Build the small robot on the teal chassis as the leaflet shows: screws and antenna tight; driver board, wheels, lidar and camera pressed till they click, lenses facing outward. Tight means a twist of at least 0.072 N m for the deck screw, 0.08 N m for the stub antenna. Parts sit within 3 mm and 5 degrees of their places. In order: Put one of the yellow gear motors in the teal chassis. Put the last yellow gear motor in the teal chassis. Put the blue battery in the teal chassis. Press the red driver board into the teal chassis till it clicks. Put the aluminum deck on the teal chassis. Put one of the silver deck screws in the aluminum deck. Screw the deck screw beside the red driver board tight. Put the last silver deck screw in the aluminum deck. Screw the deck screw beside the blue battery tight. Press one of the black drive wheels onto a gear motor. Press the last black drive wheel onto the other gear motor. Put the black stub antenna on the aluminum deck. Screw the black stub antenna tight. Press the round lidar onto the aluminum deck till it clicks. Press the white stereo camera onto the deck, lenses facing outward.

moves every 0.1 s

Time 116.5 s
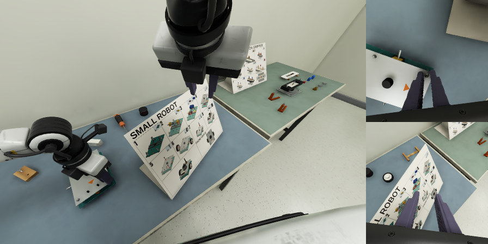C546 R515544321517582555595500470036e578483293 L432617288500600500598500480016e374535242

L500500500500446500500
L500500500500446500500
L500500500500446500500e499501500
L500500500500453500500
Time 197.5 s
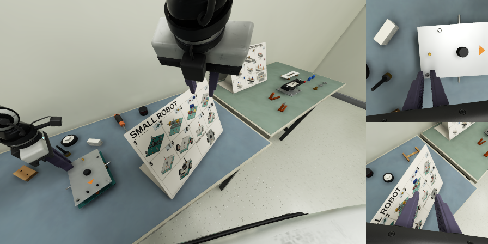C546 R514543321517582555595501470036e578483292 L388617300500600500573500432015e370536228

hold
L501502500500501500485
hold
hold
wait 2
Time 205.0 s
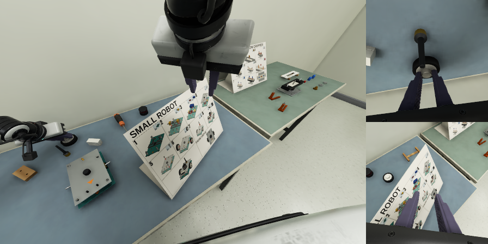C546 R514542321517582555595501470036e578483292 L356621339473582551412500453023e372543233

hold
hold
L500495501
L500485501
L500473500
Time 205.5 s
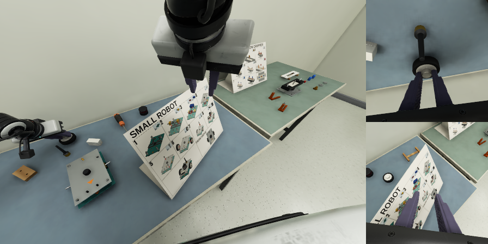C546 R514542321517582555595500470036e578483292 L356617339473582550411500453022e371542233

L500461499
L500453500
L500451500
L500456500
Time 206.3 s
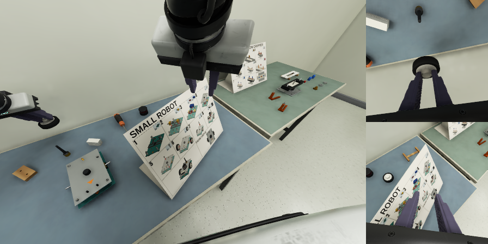C546 R514542321517582555595500470036e578483292 L356589339474582550411500453022e370534230

L500500500
hold
B500500502
B500500509
B500500519
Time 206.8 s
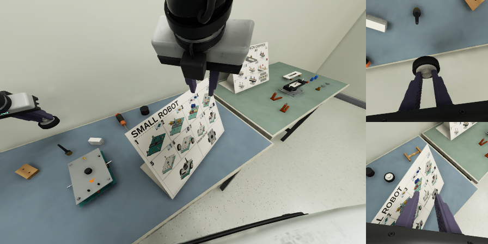C546 R514542321517582555595501470036e577483292 L356589339473582550412500453022e370534230

L499500499 B500500530
R499500500 B500500540
L499500499 B500500549
R499500500 L499500499 B500500557
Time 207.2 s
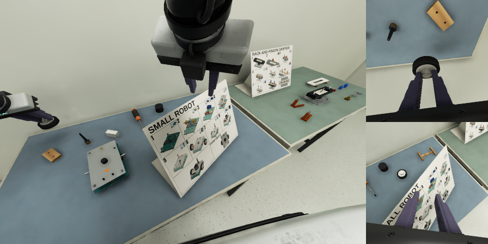C546 R514542321517582555595501470036e579483291 L355589339473582550412500453022e370534233

B500500565
B500500570
B500500574
L500500500 B500500577
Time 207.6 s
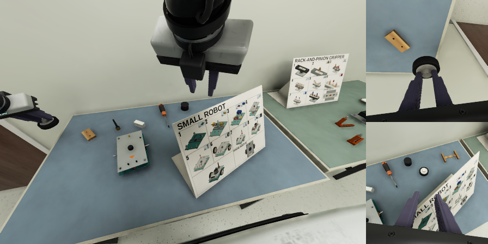C546 R514542321517582555595500470036e577483292 L355589339473582551411500453022e370534229

B500500578
B500500578
B500500576
B500500572
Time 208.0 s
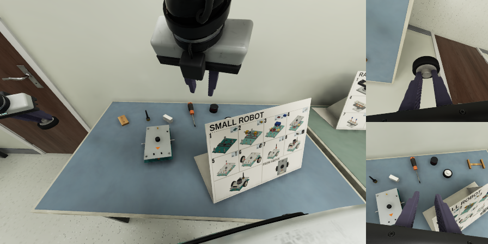C546 R514542321517582555595500470036e577483292 L355589339474582551411500453022e370534229

B500500568
R500500500 B500500562
B500500555
B500500546
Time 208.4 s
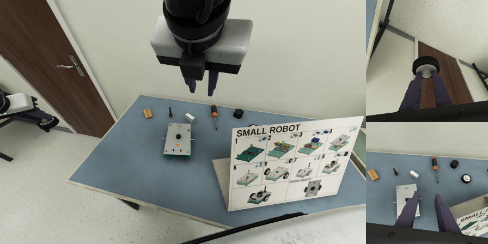C546 R514542321517582555595500470036e579483291 L355589339474582551411500454022e370534232

B500500537
R501500500 L501500501 B500500526
B500500516
R502500500 L502500502
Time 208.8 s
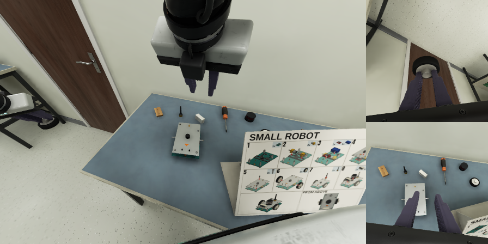C546 R514542321517582555595500470036e578483292 L355589339474582551411500454022e370534230

hold
hold
hold
hold
R509503503499502500516 L511502500500500497500
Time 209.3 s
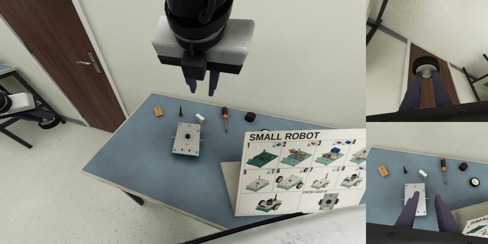C546 R515542321517582555595501470036e578483292 L356589339473582550411500453022e370534230

R520508507499506500500 L524505501500499494500
R532513511498510499500 L537507502500498489500
R540517514498513499500 L548509502500498484500
R546523516498517499500e523510499 L557512501499497480500
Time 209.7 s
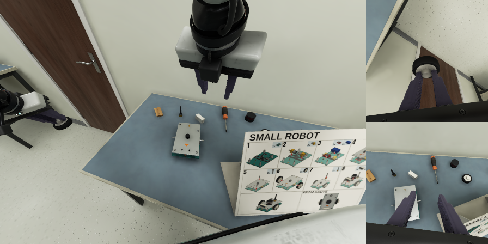C546 R527547326525583550590499457052e586487293 L371592340486585550414514451022e371535232

R551526516497520498500e519505495 L564512502499496476500
R552527516498522496500e515508499 L566512502497496473500
R551529516499524496500e511514505 L566512501496496472500
R550531516500525495500e508516508 L566512501494496471500
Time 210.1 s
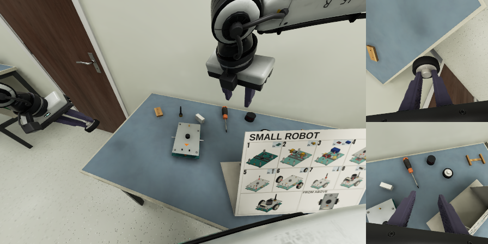C546 R550560334543583536571494430052e593491294 L399597341516587548429543445022e372538236

R550530515500526494500 L566511501492496470500
R549531514501526493500 L566510501490496470500
R548532514503525492500 L565511500489496471500
R547533514504524490500 L565511500488497473500e514519522
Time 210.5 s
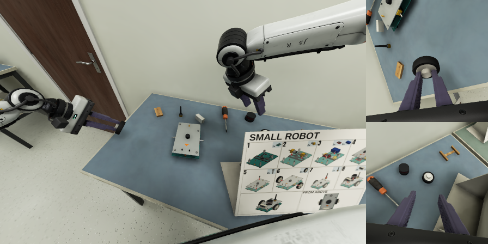C546 R571574340561578516537489408052e595500298 L429602342550577538457561433022e376545244

R546534513504523490500 L564511500487498475500e517521523
R544535513504522490500 L563512500486499476500e520524523
R543536513505520489500 L562513499486499478500
R542538512505518489500 L560516499487500481500
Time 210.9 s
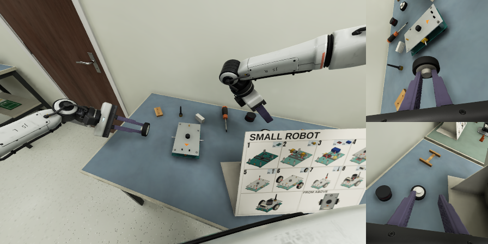C546 R591589346575566496502492400052e592511305 L457607342576561525481557420022e385555254

R539539512505516490500 L556519499489500484500
R534538511504512492500e495539511 L544522499493500490500
R528536508503508494500e500541507 L529522499497500496500
R520530504502504496500e501531503 L515518499
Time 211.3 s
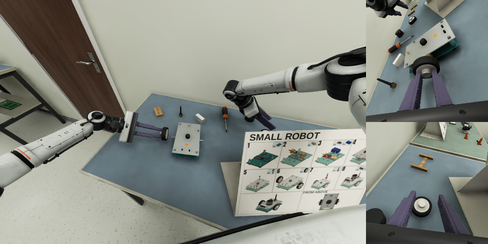C546 R607606351581557483481498402052e589527310 L476617342585550518489550414022e395566261

R512523502502501499500 L507511500
R504512502 L502507500
L501505499
hold
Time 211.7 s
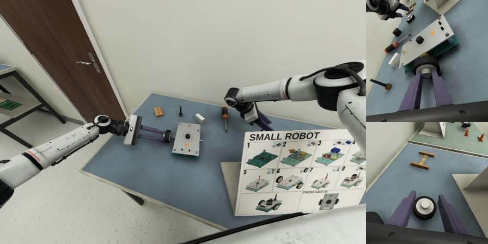C546 R610612351581556483480500402052e589532310 L478621342585550518489550414022e397568261

R500500500
hold
hold
R501505500
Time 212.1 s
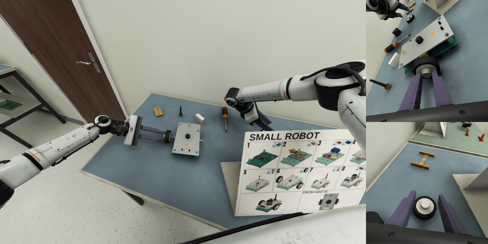C546 R610612351581556484480500402052e589532310 L478621342585550518489550414022e397568261

R502510500e501511500 Le500500500
R504514500e503516499
R505516499499500500500
R504513499
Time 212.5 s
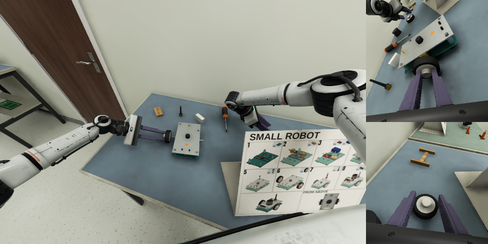C546 R612617351581556483480500402052e590537310 L478620342585550518489550414022e397568261

R502509500
R501505499
hold
R501500500
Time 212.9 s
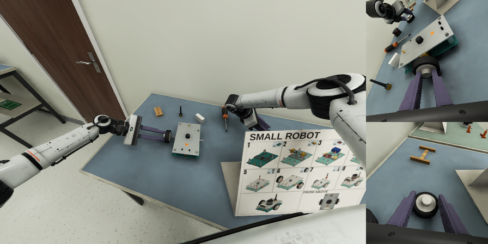C546 R613620351581556483480499402052e590539310 L478620342585550518489550414022e397568261

hold
R500500500
hold
R500500500500500500460
R500500500500500500460
R500500500500500500460
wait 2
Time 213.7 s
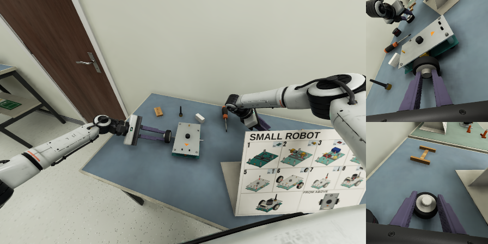C546 R613620351581556483480499402036e590539310 L478620342585550518489550414022e397568261

R500500500500500500464
hold
hold
R499495500
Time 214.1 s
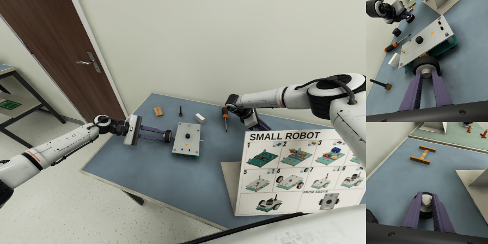C546 R613620351581556483480499402023e590539310 L478620342585550518489550414022e397568261

R498486500500501501500
R494475499500502504500
R487465498499503508500
R481458496497504512500
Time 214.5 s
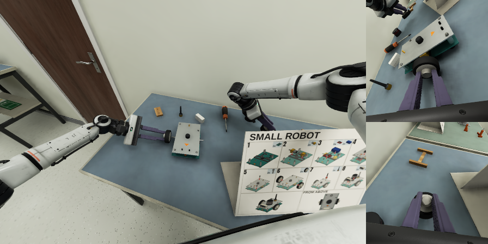C546 R608607350575563480478497403023e593532308 L478620342585550518489550414022e397568261

R477454494496505515500
R473452493496505518500
R471452492497506520500
R469452490497506521500e507472490
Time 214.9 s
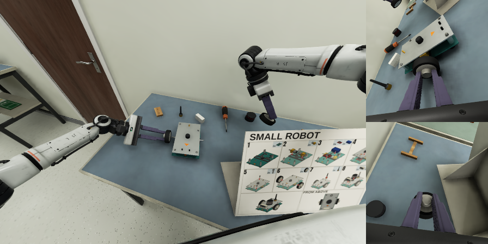C546 R598589347556578473473486405023e600521304 L478620342585550518489550414022e397568261

R467453489496506522500e503471491
R464455488496506523500e502473490
R460459487497507524500e503480491
R454471485498507524500e506489492
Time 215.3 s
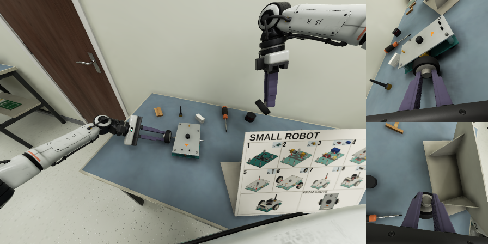C546 R580568341519592464473470409023e601509299 L478621342585550518489550414022e397568261

R447490483498506524500
R447512485498506524500
R454532489498506525500
R461545492498506525500
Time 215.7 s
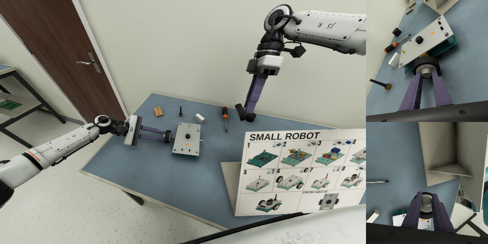C546 R558575335483591461478458412023e608514297 L478621342585550518489550414022e397568261

R466550495499506523500
R469551497500506522500
R472553498500506520500
R474554500501506518500
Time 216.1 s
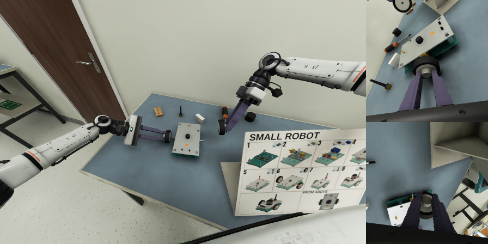C546 R546594333456581462485451414023e614528295 L478621342585550518489550414022e397568261

R476554501501505517500
R480550501501504512500
R486542501501502506500
R491531500 L500500500500500499500
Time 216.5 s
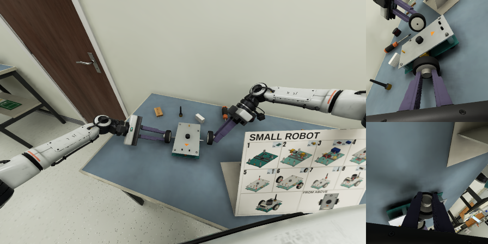C546 R537616333439571465490449414023e613539296 L478621342585550518489550414022e397568261

R494519500
R497511500
R498507500
R499504500
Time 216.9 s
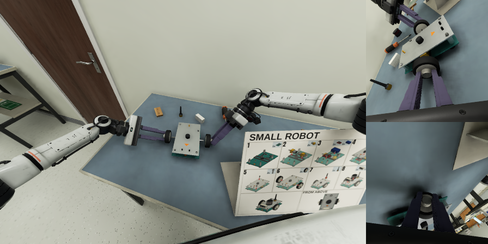C546 R536620334439572465490450414023e611542297 L478621342585549518490550414022e397568261

hold
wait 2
R500500500 L501500500
R498501500 L502500500
R497502501 L503501500
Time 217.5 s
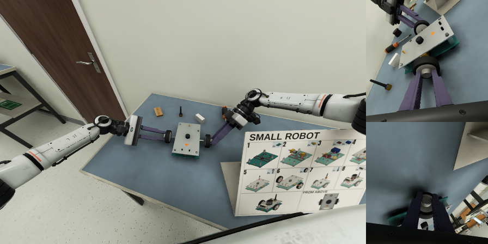C546 R535621334440572465490450414023e611542298 L479621342585549518490550414022e397568261

R498502501 L503501500
R498501501 L503501499
R497500501 L503500499
R496500501 L504500499
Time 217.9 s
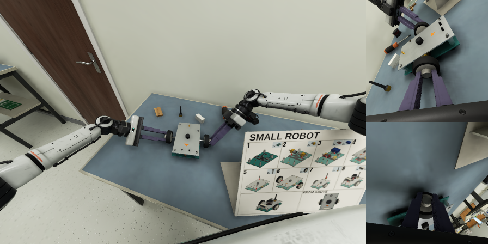C546 R534621334440572465490450414023e610543298 L480621342585549518490550414022e398569262

R496500501 L505500499
R495500500 L505500499
R494500500 L505500499
R494500501 L505500499
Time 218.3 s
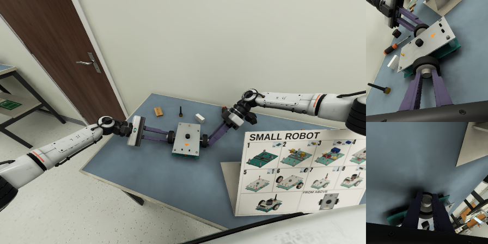C546 R532621334440572465490450414023e609543299 L482621342585549518489550414022e398569262

R495500501 L505500500
R496500501 L504500500
hold
hold
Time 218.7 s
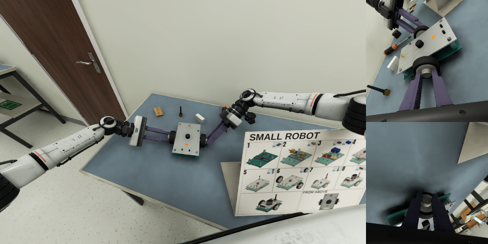C546 R530621335440572465490450414023e608543300 L484621342585549518490550414022e399569262

hold
R497500500 L504500499
R494500501 L507500499
R491500501 L509500498
R488500501 L512500498
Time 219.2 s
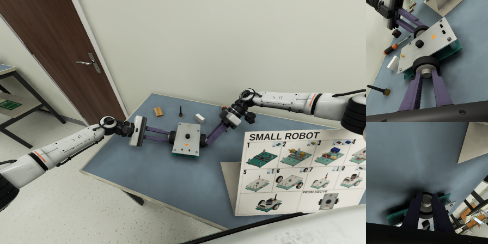C546 R530621335440572465490450414023e607543300 L484621342585550519490550414022e398569262

R485500502 L516500497
R483500502 L518500497
R483500502 L518500497
R485500502 L517500497
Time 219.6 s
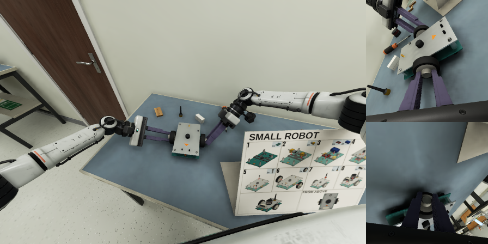C546 R530621335442573464489449414023e606543301 L484621342584551519490550414022e398568263

R488500501 L513500497
R493500501 L509500498
R496500500 L505500498
R499500500 L502500499
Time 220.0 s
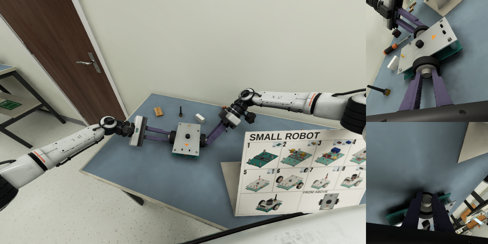C546 R530621335440572465490450414022e607543300 L484621342585550519490550414022e398569262

R500500500
hold
hold
R500500500500500500515 L502500499500501500515
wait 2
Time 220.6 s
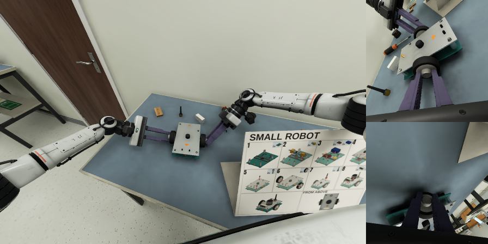C546 R530621335440572465490450414022e607543300 L484621342585550518489550414022e399569262

hold
hold
hold
hold
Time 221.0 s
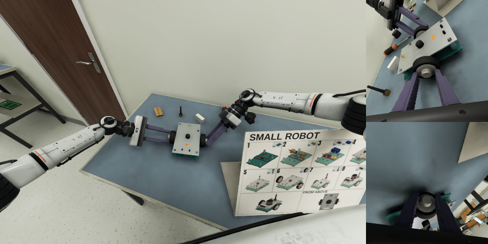C546 R530621335440572465490450414037e608543300 L484621342585550518489550414037e399569262

hold
R503496502 L496500500500500500500
R508489505 L486500501
R511480510504499500500 L475493503500498504500
R508470515511495499500 L467482503500497509500
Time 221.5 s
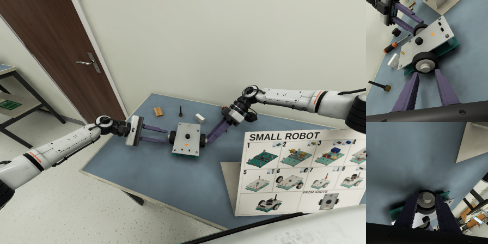C546 R533617337440572467490452413037e609541299 L478620342584552519489549414037e396567261

R499463518518490496500 L466468500500496513500e473459494
R487459519524486494500 L468458496500494517500
R480459516527484493500 L472454493500494517500
R479460512528482491500e492468503 L476457492500494515500
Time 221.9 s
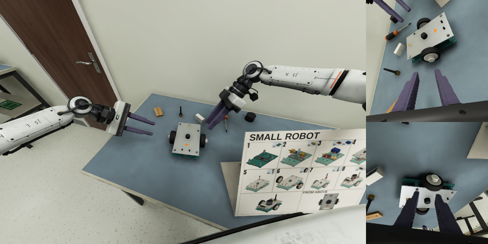C546 R528599345450585483506484401037e609530299 L465603341568569526485547413037e385547257

R479462509527481489500 L480465492500496511500
R480464506525480488500 L484474492499498507500
R481465503523480487500 L490485494
R483465500522480485500 L496494497
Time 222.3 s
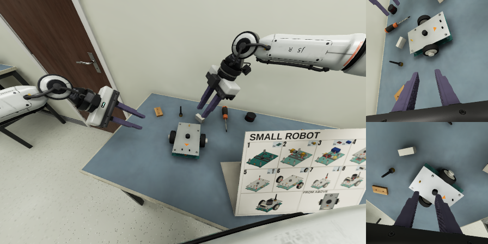C546 R520583347468595507536519409037e603516301 L457591337558577528484544412037e381537253

R484464497521479483500
R485463493520479481500
R486463489518479480500
R488463485516480478500e469462495
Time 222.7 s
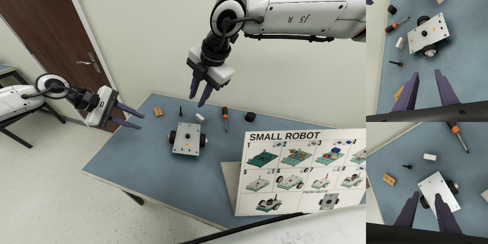C546 R513566344489595530569529434037e592502301 L457591337558576528484544412037e381537253

R491462479515480477500
R494460472513481476500
R498463467511483477500 L500500500
R502469465508486479500
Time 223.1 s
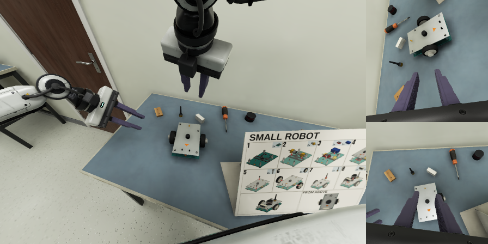C546 R510550333509586549592512462037e579486295 L457591337558576528484544412037e381537253

R505478468505491485500
R506486475502496493500
R505493483
hold
